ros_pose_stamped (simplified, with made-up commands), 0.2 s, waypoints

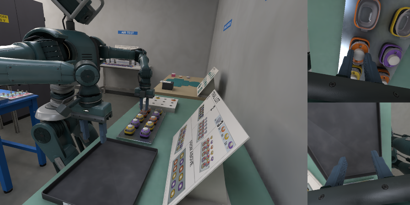R 282 -395 131, 2 11 -99, -98 21 0, 50. L 401 78 67, 0 0 -100, 97 -23 0, 22. Base. Camera 468 -856 414, -1 95 -31, 100 3 7
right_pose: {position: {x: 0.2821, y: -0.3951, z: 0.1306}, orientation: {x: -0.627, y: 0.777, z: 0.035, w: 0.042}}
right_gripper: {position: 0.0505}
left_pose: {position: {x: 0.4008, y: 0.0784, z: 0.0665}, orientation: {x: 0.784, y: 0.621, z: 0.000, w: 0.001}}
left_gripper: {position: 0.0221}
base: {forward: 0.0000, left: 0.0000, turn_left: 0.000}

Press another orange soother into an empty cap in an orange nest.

right_pose: {position: {x: 0.2820, y: -0.3952, z: 0.1306}, orientation: {x: -0.627, y: 0.777, z: 0.035, w: 0.042}}
left_pose: {position: {x: 0.4008, y: 0.0784, z: 0.0595}, orientation: {x: 0.783, y: 0.621, z: 0.000, w: 0.001}}
left_gripper: {position: 0.0321}
base: {forward: 0.0001, left: -0.0001, turn_left: 0.000}
